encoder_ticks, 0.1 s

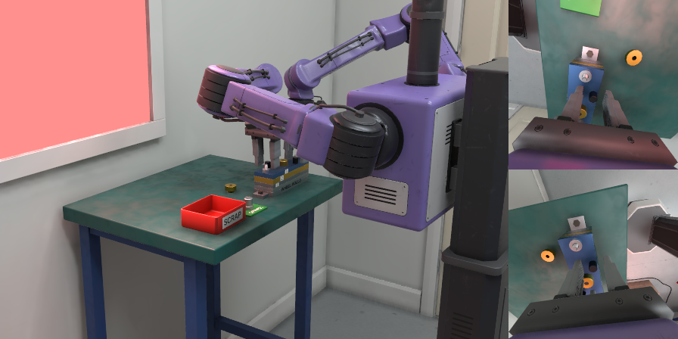R joints 139 39 39 116 -37 -71 -22, 446 -167 76, 0 9 -100, -100 -5 0, 38. L joints 104 6 79 81 -46 -93 13, 481 -83 76, 0 -10 -100, 100 4 0, 38. Torso joints 637. Base. Camera -454 1236 538, 57 -77 -29, -80 -60 1
3634,2496,2494,3366,1625,1245,1794,38,3228,2113,2946,2964,1530,993,2190,38,637,0,0,2048

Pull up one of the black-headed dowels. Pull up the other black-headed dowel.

3634,2497,2494,3367,1625,1245,1794,38,3228,2113,2946,2965,1530,993,2191,38,637,0,0,2048
